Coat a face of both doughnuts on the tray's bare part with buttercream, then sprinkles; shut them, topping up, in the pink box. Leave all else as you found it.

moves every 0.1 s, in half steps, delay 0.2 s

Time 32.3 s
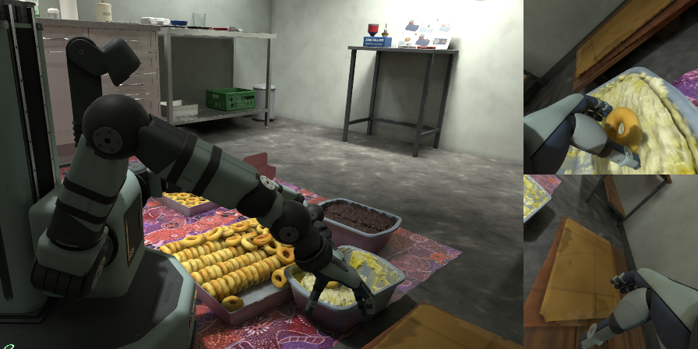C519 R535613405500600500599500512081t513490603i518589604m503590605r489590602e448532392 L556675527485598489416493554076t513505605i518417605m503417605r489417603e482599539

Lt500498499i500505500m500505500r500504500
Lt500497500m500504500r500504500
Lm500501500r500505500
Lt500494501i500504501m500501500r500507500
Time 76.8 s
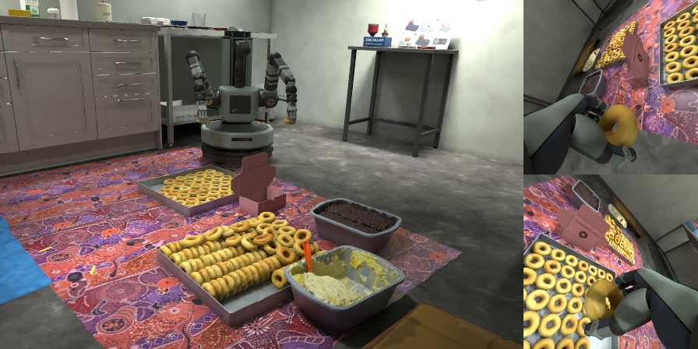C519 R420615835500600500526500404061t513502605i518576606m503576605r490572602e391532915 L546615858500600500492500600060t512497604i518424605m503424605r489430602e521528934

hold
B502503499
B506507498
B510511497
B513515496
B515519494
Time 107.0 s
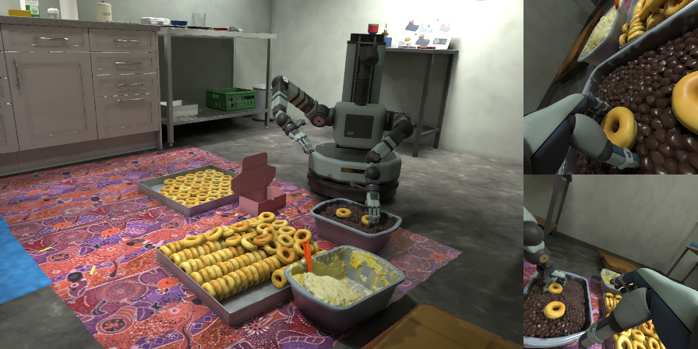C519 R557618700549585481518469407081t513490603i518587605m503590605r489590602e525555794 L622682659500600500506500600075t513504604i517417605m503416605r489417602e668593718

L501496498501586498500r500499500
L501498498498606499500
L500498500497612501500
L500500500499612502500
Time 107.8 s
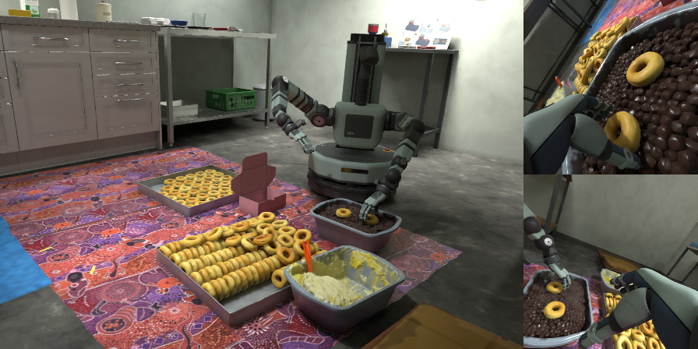C519 R557618700549585481518469407081t513490603i518587605m503590605r489590602e525555794 L622679659500600500592499540076t512505605i517417605m503416605r489416602e680593715

Lt500498500i500502500m500501500r500501500
Lt500495500i500505500m500505500r500504500
hold
Lt500496500i500505500m500505500r500504500
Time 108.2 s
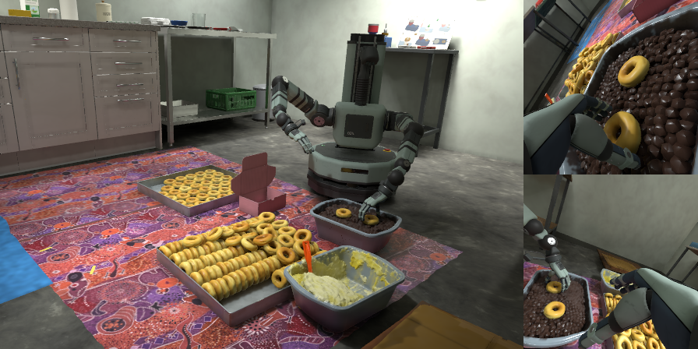C519 R557618700549585481518469407081t513490603i518587605m503590605r489590602e525555794 L623679659500600500596500529075t512504605i517417605m503416605r489416602e679595715

Lt500496500i500504500m500505500r500504500
Lt500496500i500502500m500501500r500507500
Lt500499500m500501500r500500499
Lt500499500i500501500r500502500
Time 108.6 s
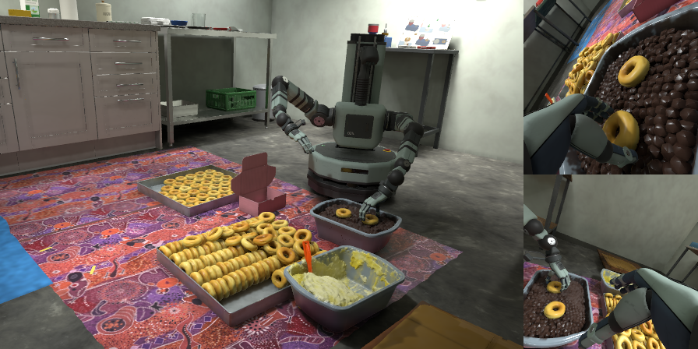C519 R557618700549585481518469407081t513490603i518587605m503590605r489590602e525555794 L623679659500600500596500529063t513499605i517424605m503422605r489421602e679595715

Lt500496500i500503500m500502500r500504500
Lr500506500
L498500499498498499500m500502500r500505500
L496504499500488500500t500496500i500503500m500503500r500503500
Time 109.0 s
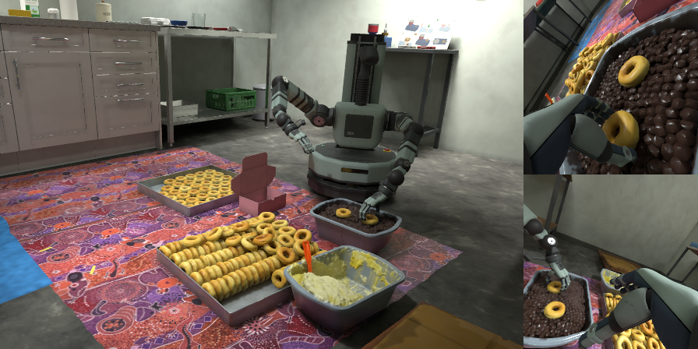C519 R557618700549585481518469407081t513490603i518587605m503590605r489590602e525555794 L623679659500600500596500529061t513497605i517425605m503423605r490425602e679595715

L496508499500478500500t500497500i500502500r500502500
L497508497500472500500t500498500r500502500
L500504494500474500500r500502500e507498498
L508504497500484500500
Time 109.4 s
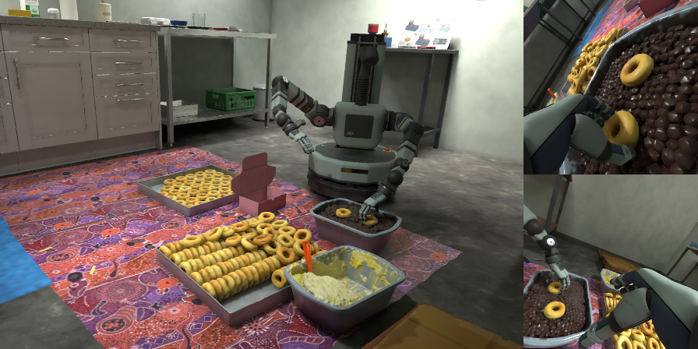C519 R557618700549585481518469407081t513490603i518587605m503590605r489590602e525555794 L622680659500600500594500535058t513495604i517427605m503424605r490430602e679594715

L512504502500496500500t500499500
L510504508500510500500
L507504509500522500500
L500504511500532500500
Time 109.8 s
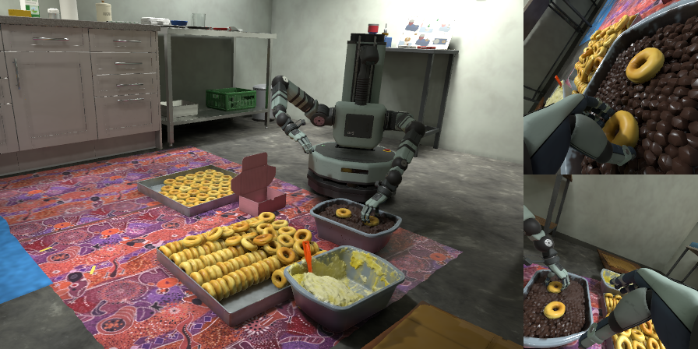C519 R557618700549585481518469407081t513490603i518587605m503590605r489590602e524555794 L623680658500600500588500548058t513496604i517427605m503425605r490431602e681594715

L493504508500536500500
L486506503500538500500
L484506498500536500500
L486504492500526500500
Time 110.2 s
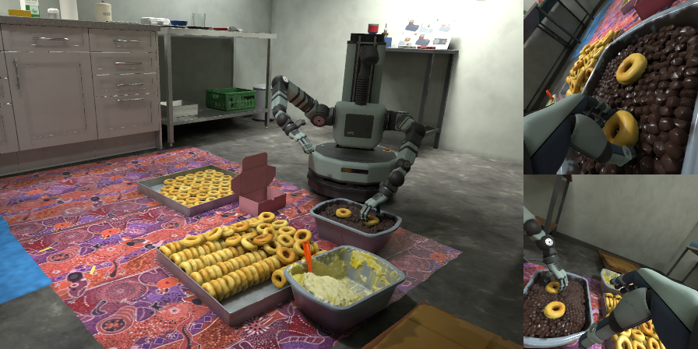C519 R557618700549585481518469407081t513490603i518587605m503590605r489590602e524555794 L623681660500600500596500529058t513496604i517427605m503425605r490431602e681596715

L493504491501514498500
L503504493500496500500
L508502497500482500500
L509502499500472500500
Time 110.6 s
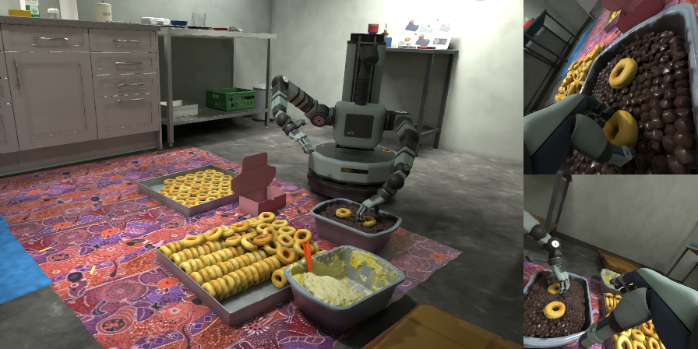C519 R557618700549585481518469407081t513490603i518587605m503590605r489590602e524555794 L621682659500600500600500510058t513497604i517427605m503425605r490432602e675605716

L505500504500470500500
L502500505500482500500t500501500i500498500m500499500r500497500
L501502503t500505500i500493500m500494500r500490500
Lt500508500i500490500m500492500r500485500
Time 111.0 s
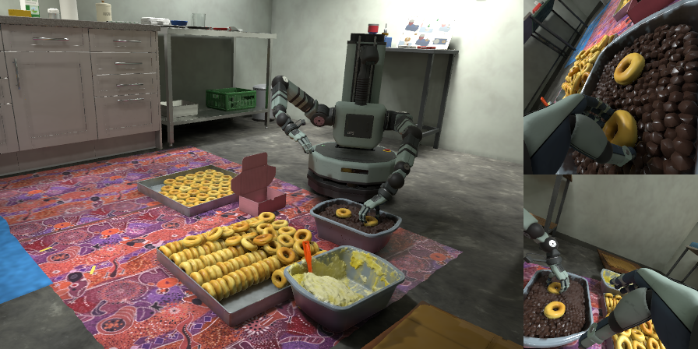C519 R557618700549585481518469407081t513490603i518587605m503590605r489590602e524555794 L622682659500600500596500527058t513497604i517427605m503425605r490432602e679599715

Lm500493500
Lt500505500
Lt500502500
hold
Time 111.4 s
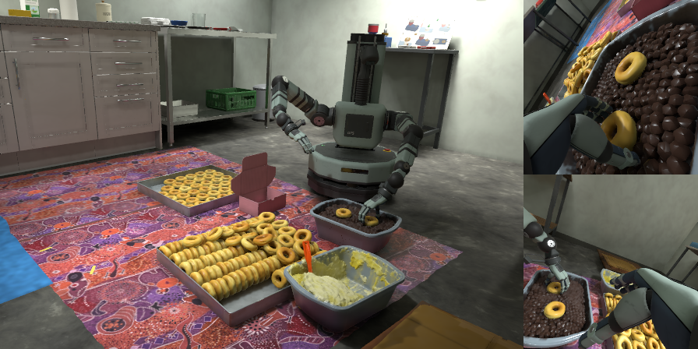C519 R557618700549585481518469407081t513490603i518587605m503590605r489590602e524555794 L622682659500600500596500529073t513503604i517417605m503418605r489418602e679598715

hold
hold
hold
hold
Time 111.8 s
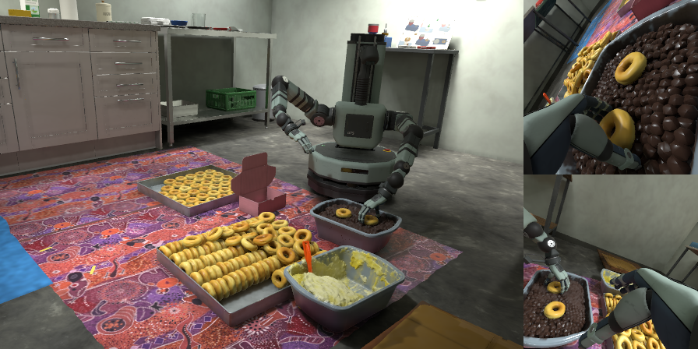C519 R557618700549585481518469407081t513490603i518587605m503590605r489590602e524555794 L622682659500600500596500529076t513505604i517416605m503417605r489416602e679598715

hold
hold
hold
hold
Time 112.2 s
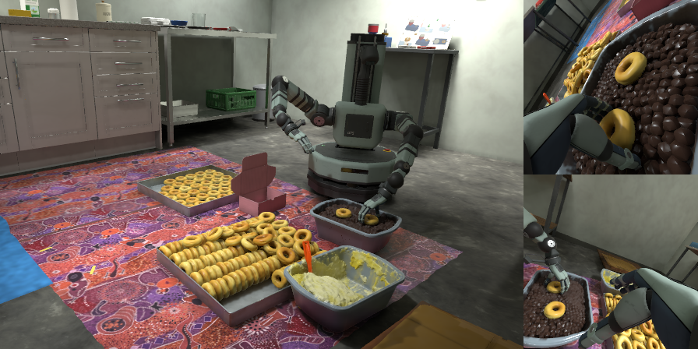C519 R557618700549585481518469407081t513490603i518587605m503590605r489590602e524555794 L622682659500600500596500529076t513505604i517416605m503417605r489416602e679598715

Lt500499500
hold
hold
L501506496
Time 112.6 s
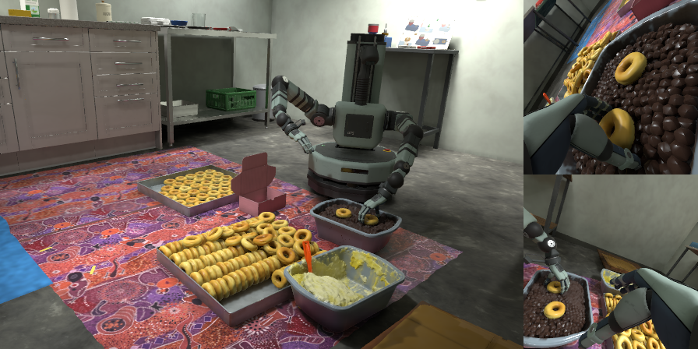C519 R557618700549585481518469407081t513490603i518587605m503590605r489590602e524555794 L622682659500600500596500529076t513505604i517416605m503417605r489416602e679598715

L505510493t500498500i500502500m500501500r500502500
L504510495t500495500i500505500m500504500r500505500
Lt500495500i500505500
Lt500495500i500505500m500505500r500505500
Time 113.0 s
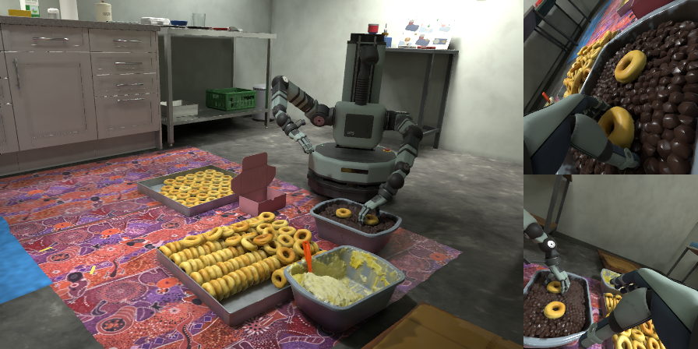C519 R557618700549585481518469407081t513490603i518587605m503590605r489590602e524555794 L623683659500600500596500529075t513504604i517416605m503417605r489416602e679600715

Lm500505500
Lt500495500i500503500m500501500r500505500
L500498500t500495500i500503500m500501500r500505500
L498482499t500495500m500501500
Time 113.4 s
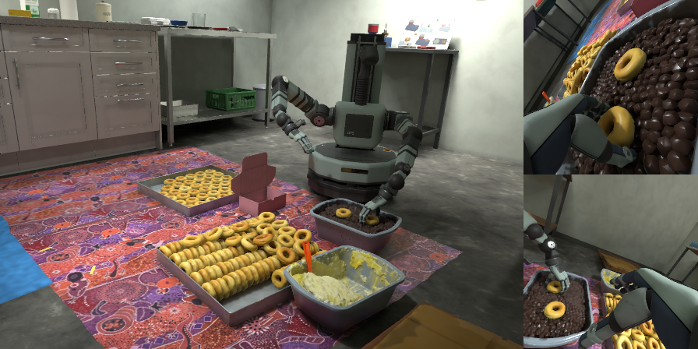C519 R557618700549585481518469407081t513490603i518587605m503590605r489590602e524555794 L623683658500600500596500529064t513499604i517423605m503421605r490423602e679600715

L499462497t500495500i500503500m500502500r500504500
L499428497
L500410500t499497500m500502500r500504500
L500434500
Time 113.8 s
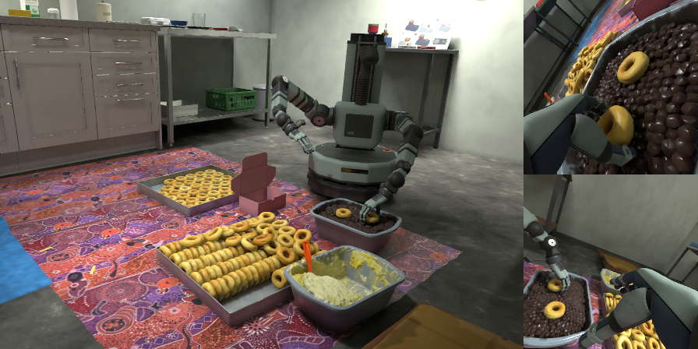C519 R557618700549585481518469407081t513490603i518587605m503590605r489590602e524555794 L623681658500600500596500529061t513496604i517424605m503422605r489426602e679597715

L499478502
hold
Lt500498500
L500498500502498501500
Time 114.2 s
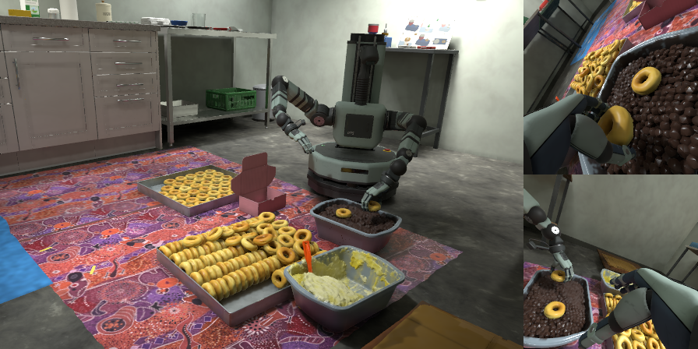C519 R557618700549585481518469407081t513490603i518587605m503590605r489590602e524555794 L623667658500600500596500529058t513496604i517425605m503424605r489428602e681587716

R506502500498496493500 L500490504511490504500
R515504499496492488500 L502482507520480510500
R519506496495488485500 L501476509525476512500
R520504497493488485500 L502476511527476512500r500502500
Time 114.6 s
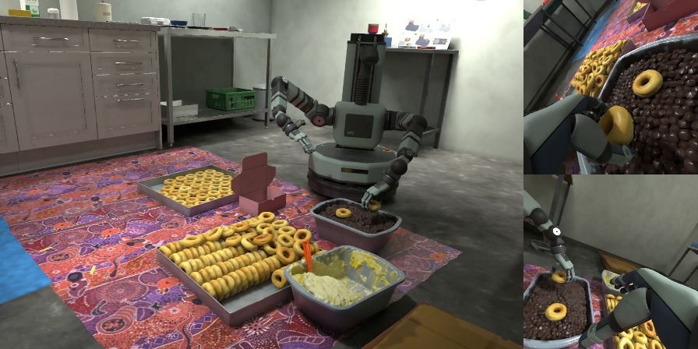C519 R558618700551584481519468407081t513490603i518587605m503590605r489590602e524556794 L623666659499600503595500532059t513496604i517425605m503424605r489428602e682587716

R520504497493488485500 L501478513527476512500
R520504497495488485500 L504478512527476512500
R520506497495488485500 L504478512527476512500r500502500
R519506496493488485500 L502478511527476514500
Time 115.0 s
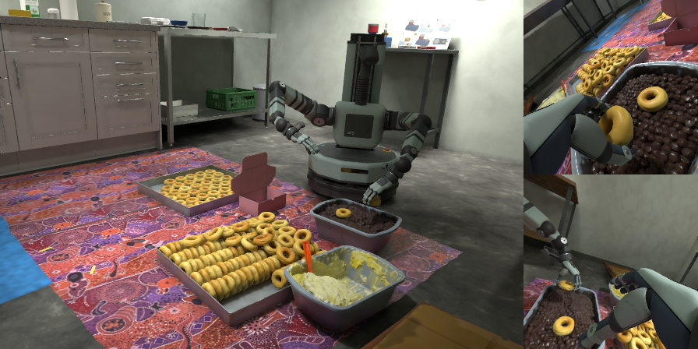C519 R563619699562576483524461411081t513490603i518587605m503590605r489590602e521562791 L623661662486596523586500550058t513496604i517426605m503424605r489429602e687586716

R519506496493488485500 L502478511527478514500
R520504497493488485500 L502478511527478512500
R522504498495488485500 L503478514527476512500
R520506497495490485500 L504478512527476512500
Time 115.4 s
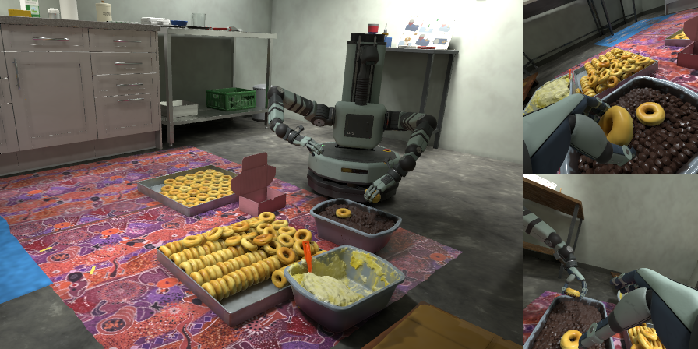C519 R568620698572568486527455415081t513490603i518587605m503590605r489590602e519568787 L623656665471588538577497564058t513496604i517426605m503424605r489429602e693586716

R523506496494490483500 L504478512527476512500
R523508496494492483500 L501480513527476512500
R526508495496492483500 L503480514527476512500e538512506
R526506493496492483500 L503480514527478512500
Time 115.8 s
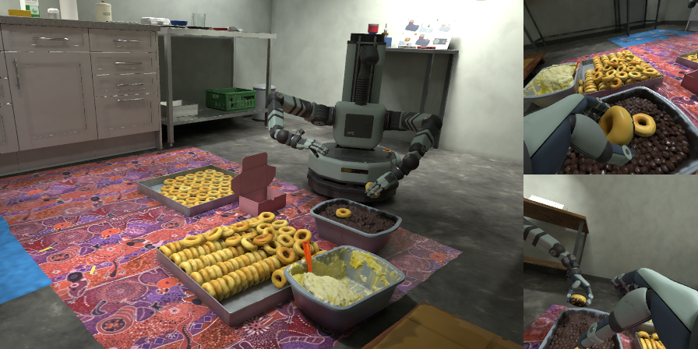C519 R573620698580559490528448419081t513490603i518587605m503590605r489590602e519575782 L623650668456576548565489576058t513496604i517426605m503424605r489429602e700586717

R528506494494492481500 L503478514527476512500
R529506492494494481500 L501478513527476514500
R531508492494496481500 L503480514527476514500
R531508492496496481500 L503480514527476512500
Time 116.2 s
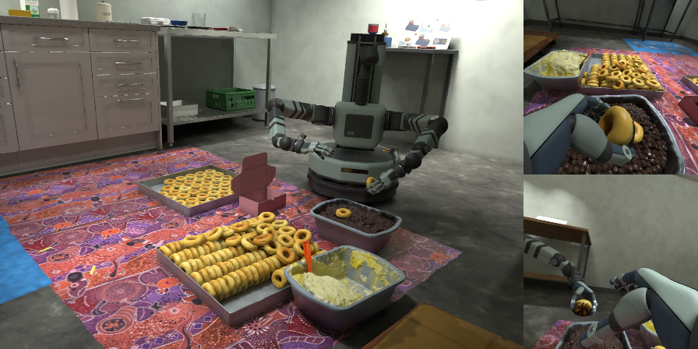C519 R578621697587549492526443422081t513490603i518587605m503590605r489590602e519582777 L623646671443563553554480582058t513496604i517426605m503424605r489429602e707588718

R531510492496496481500 L503478516525478512500
R531508491494498481500 L503480516525478512500
R534508489494500481500 L503480516527476512500
R534508489496502481500 L501478515527476512500
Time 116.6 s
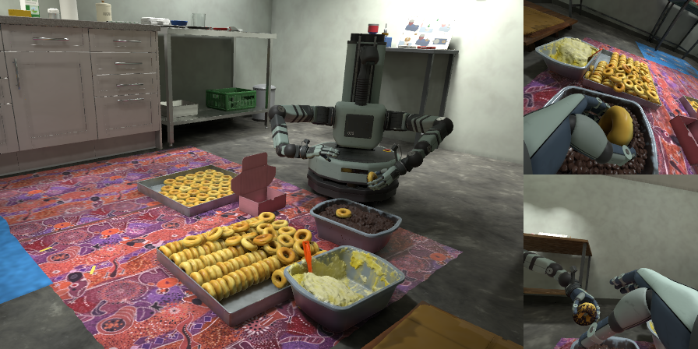C519 R586622695593535494519436425081t513490603i518587605m503590605r489590602e521590771 L623640675427544552540466585058t513496604i517426605m503424605r489429602e715589721

R536510490496502481500 L503478516527476512500
R536510490496504483500 L503480516527476514500
R537512488496508483500 L502480518527476514500
R537510486496510483500 L500480517527476512500
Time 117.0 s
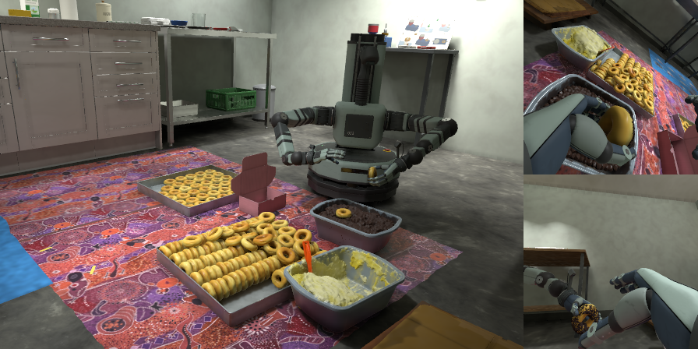C519 R594624692597522492509432427081t513490603i518587605m503590605r489590602e525598765 L623635678415527545529452583058t513496604i517426605m503424605r489429602e721591723

R537510486496510481500 L500478517525478512500
R537510488496510483500 L502480518525478512500
R537510488496510483500 L502478518527476512500
R537510488496510483500 L500480517525478512500
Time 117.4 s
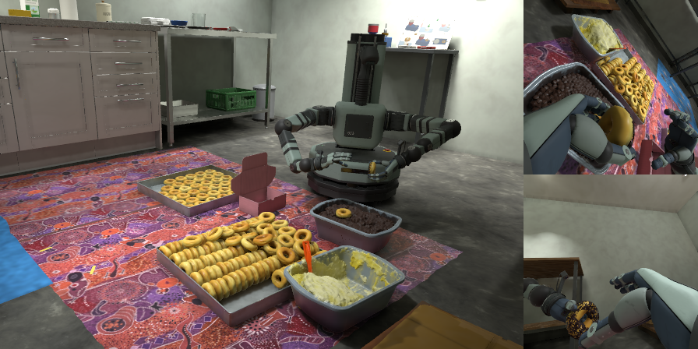C519 R601625690598511486497430428081t513490603i518587605m503590605r489590602e530606760 L623631681407512534521440578058t513496604i517426605m503424605r489429602e727592727

R522508493 L498486510516486508500
R507502498 L499496504
R500500500
hold
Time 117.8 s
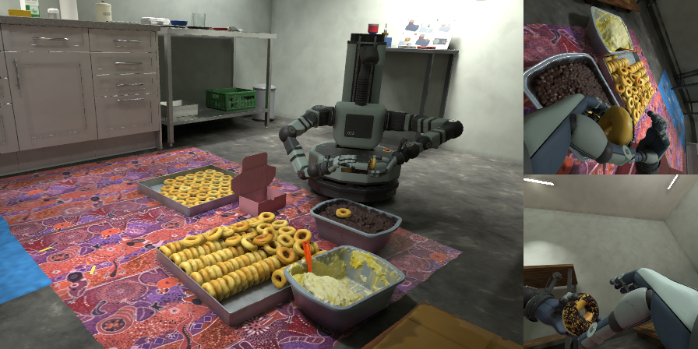C519 R607627687598500480486429431081t513490603i518587605m503590605r489590602e536614757 L623627683402500521515429569058t513496604i517426605m503424605r489429602e731593729

hold
hold
R520502497
R541502492
R553504490
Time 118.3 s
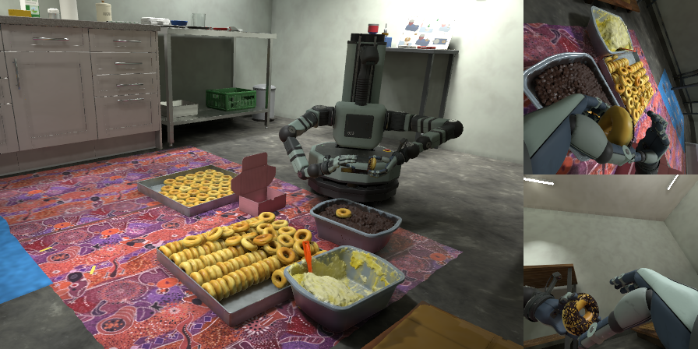C519 R608627687598500480486429431081t513490603i518587605m503590605r489590602e536614757 L623627683402500521515429569058t513496604i517426605m503424605r489429602e731593729

R550504491
R541502492
R533500493
R530500494
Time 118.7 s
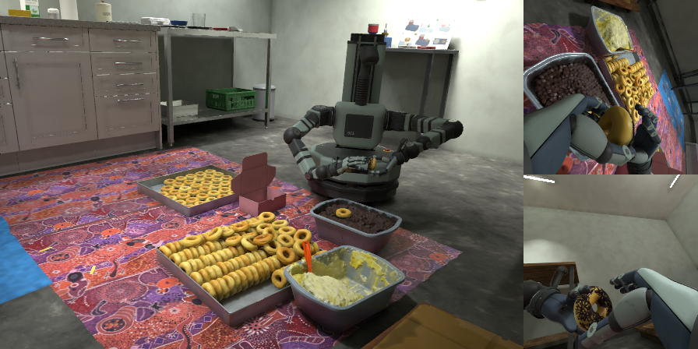C519 R619627685598500480486429431081t513490603i518587605m503590605r489590602e541615753 L623627683402500521515429569058t513496604i517426605m503424605r489429602e731593729

R527500495
R517500496
hold
hold
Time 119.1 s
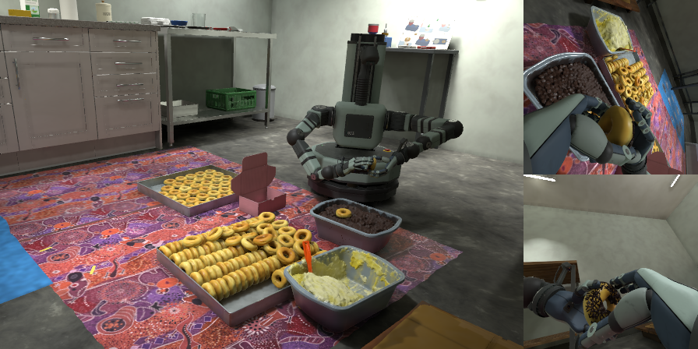C519 R625627684598500480486429431081t513490603i518587605m503590605r489590602e545616750 L623627683402500521515429569058t513496604i517426605m503424605r489429602e731593729

Rt500503501i500499500m500498500r500498500
R499500502t500507501i500496500m500495500r500494500
Rt500510501i500493500m500492500r500491500
Rt500505500i500494499m500490500r500495500
Rt500504500m500495500r500495500
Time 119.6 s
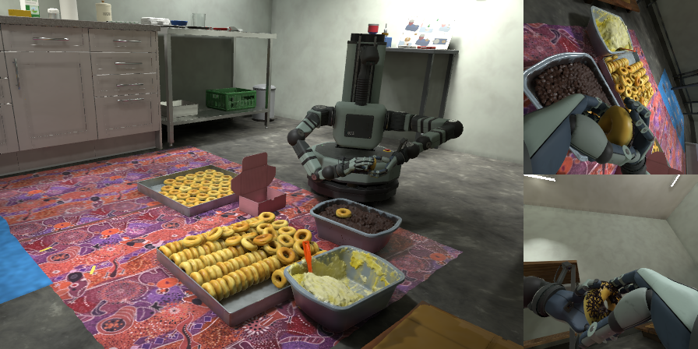C519 R625627684598500480486429431080t513493604i517583606m503588605r490587602e546616750 L623627683402500521515429569058t513496604i517426605m503424605r489429602e731593729

Rt500503500i500499499m500496500r500496500 Lm500501500
Rt500502500i500499500m500499500r500495500
Rt500505501i500497501m500498500r500494500
Rr500495500
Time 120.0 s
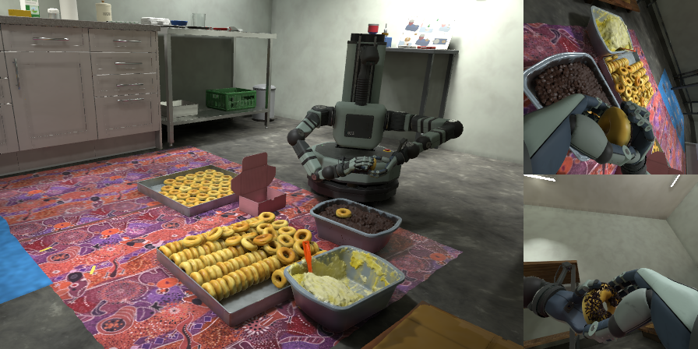C519 R625627684598500480486429431068t513499604i518579605m503580605r490580602e546616750 L623627683402500521515429569058t513495604i517426605m503424605r489429602e731593729

hold
Ri500497500
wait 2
Ri500499500r500501500
Rt499499500i500502500m500501500r500504500
Rt499495499i500505500m500503500r500509500
Rt500494499i500505500m500504500r500509500
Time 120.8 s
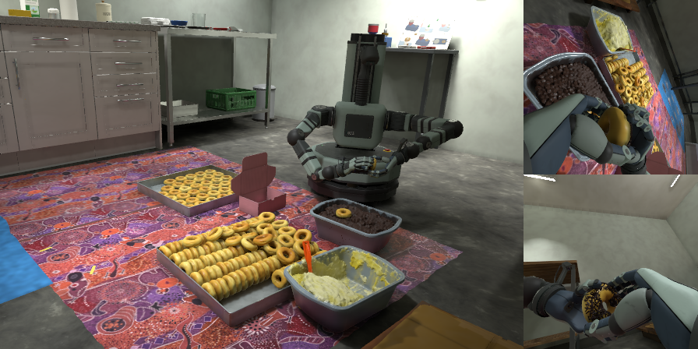C519 R625627684598500480486429431064t513502605i518577605m503579605r490574602e546616750 L623627683402500521515429569058t513495604i517426605m503424605r489429602e731593729

Rt500494499i500504500m500503500
Rt500497500
R503498497r500501500 Li500501500r501502500
R511498493
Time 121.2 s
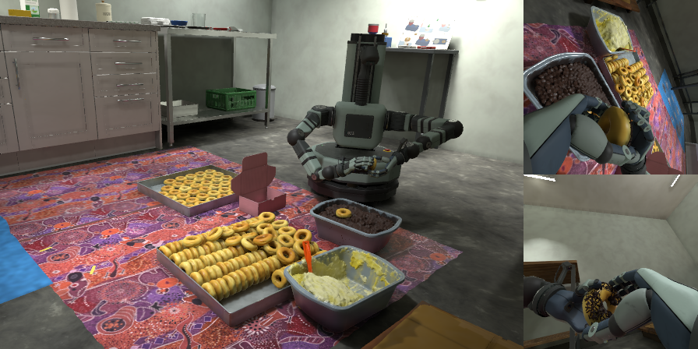C519 R625627684598500480486429431073t513497604i518583605m503583605r490582602e546616750 L623627683402500521515429569058t513495604i517426605m503424605r489429602e731593729

R511498493t500505500i500496500m500497500r500496500
Ri500495500m500495500r500495500 Lr500502500
R500500500t500504500i500495500r500495500
Rt500501500i500499500m500499500r500496500
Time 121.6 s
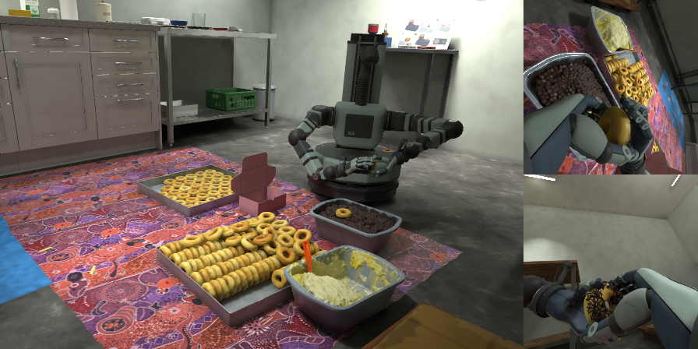C519 R627627683598500480486429431075t513496605i518583605m503583605r490583602e547616749 L623627683402500521515429569057t513495604i517426605m503425605r490429602e731593729

Rt500505501i500497501m500499500r500495500
hold
Ri500497500
Ri500498500
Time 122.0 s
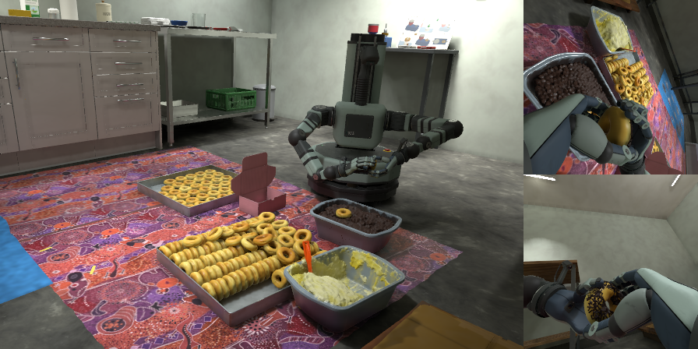C519 R627627683598500480486429431067t513500605i518579606m503579605r490576602e547616749 L623627683402500521515429569057t513495604i517426605m503425605r489430602e731593729

Rt500503500
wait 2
Lt499499501i500500501m500499500r501500500
Lt499505501i500494501m500495500r500493501
Lt500511500i500491501m500490500r500486500
Rt500503500m500499500r500499500 Lt500511499i500491500m500489500r500487499
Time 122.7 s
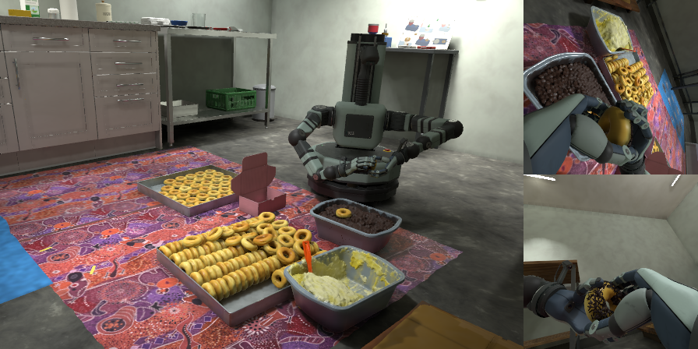C519 R627627683598500480486429431065t513501605i518578606m503579605r490575602e547616749 L623627683402500521515429569059t513496605i517426606m503424605r490429602e731593729

Lt500508499i500492499r500489499
Ri500498500
Rm500499500r500499500
Rt500503500i500498500
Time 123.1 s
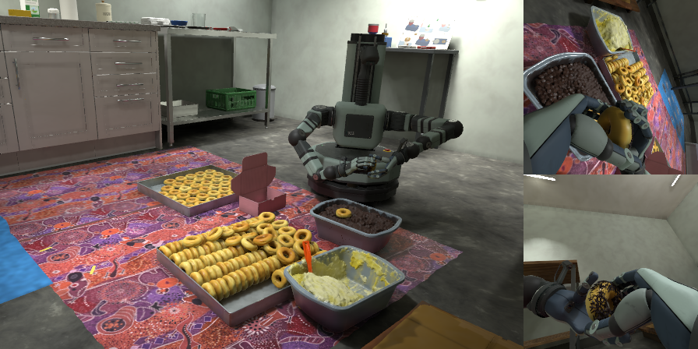C519 R627627683598500480486429431063t513502605i518578606m503579605r490574602e547616749 L623627683402500521515429569081t513508604i517415605m503413606r489414602e731593729

Ri500498500m500499500r500499500 L519500496t500502500i500496499m500498500r500498500
Rr500499500 L551500489
R485504505506506502500t500503500i500497500m500498500r500498500 L554504488495504496500
R459512517516516504500t500502500i500498500e449480528 L521514491487510489500
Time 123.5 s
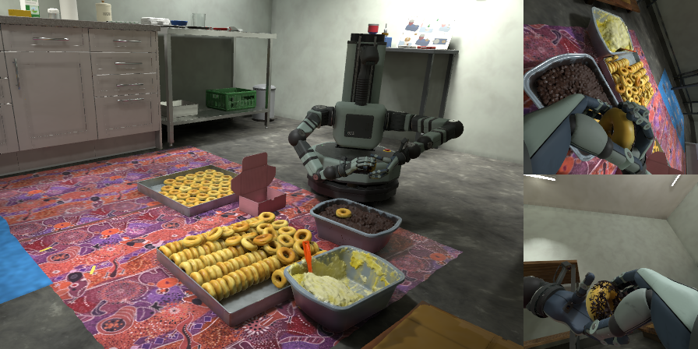C519 R627627683598500480486429431062t513503605i518577606m503578605r490574602e547616749 L625627683402500521515429569081t512509604i517414605m503412606r489412602e732593730

R440518524523522507500 L489518494480516484500
R434520526527524508500t500501500r500498500 L478520496479518483500
R434520526528526511500 L481522495479518483500
R434520526528526511500t500501500 L481522495479518483500
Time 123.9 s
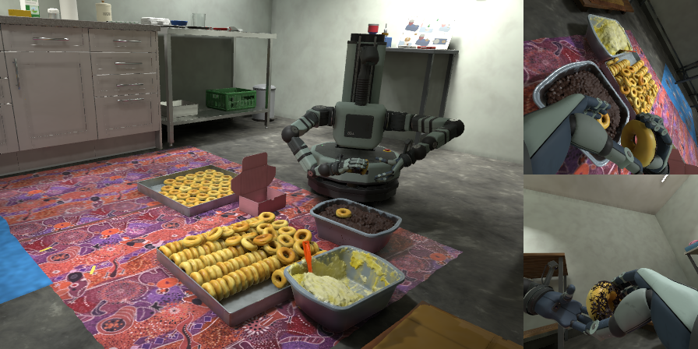C519 R618630686595507468480438424061t513503605i518576605m503577605r490572602e539613754 L630630681405510529516435575081t512510603i517411604m503410606r489410602e733592731

R434520526527524508500 L480520497479516483500
R435520525527524508500 L478520496479516483500
R435520525526524510500t500501500 L481522495479516483500
R435520525526524510500 L480522497480518484500
